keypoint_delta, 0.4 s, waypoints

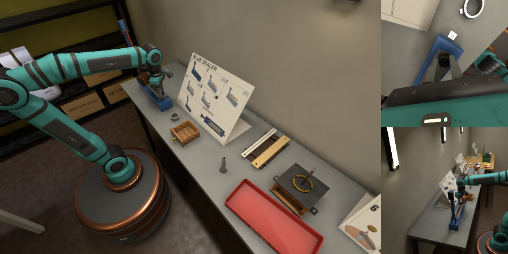R -220 611 830, 0 100 0, -19 0 -98, 25. Base. Camera 710, -7 74 67, 100 9 0

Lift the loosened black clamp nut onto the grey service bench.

R500496500485499476514499525 B500500500
